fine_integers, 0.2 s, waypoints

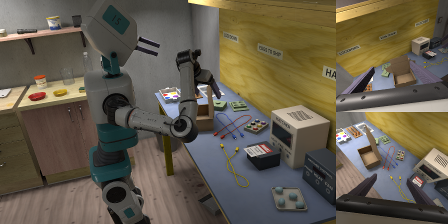R 475 -183 353, 48 33 -81, 57 -82 0, 108. L 366 292 486, 87 -27 -42, -34 -93 -12, 128. Base. Camera -13 -1326 859, 22 88 -43, 95 -29 -9
47529,-18282,35287,-26991,-8423,-8753,10800,36635,29230,48646,25174,-5482,16361,12800,0,0,0

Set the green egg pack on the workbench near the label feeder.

47655,-18215,35288,-26990,-8429,-8737,10800,36746,29287,48600,25179,-5476,16348,12800,1076,-4,432
